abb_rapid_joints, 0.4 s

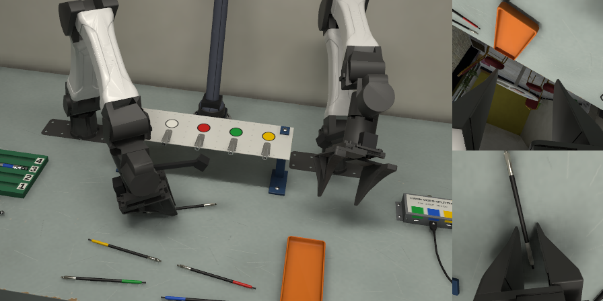R joints 36 21 108 51 75 104, 296 -26 814, -15 21 -97, 92 37 -7, 24. L joints -11 -43 145 33 79 12, 296 303 908, 72 -6 -69, -19 94 -28, 75. Camera 1241 205 1685, -80 -11 -60, -16 99 4
T_ROB_R: MoveAbsJ [35.7,21.1,108.4,50.8,75.0,104.1], vmax, fine, tool0;
T_ROB_R: g_MoveTo 23.8;
T_ROB_L: MoveAbsJ [-11.1,-42.7,144.7,32.9,78.6,11.8], vmax, fine, tool0;
T_ROB_L: g_MoveTo 75.0;

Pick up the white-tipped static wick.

T_ROB_R: MoveAbsJ [36.8,21.0,108.4,50.7,75.4,105.5], vmax, fine, tool0;
T_ROB_R: g_MoveTo 19.8;
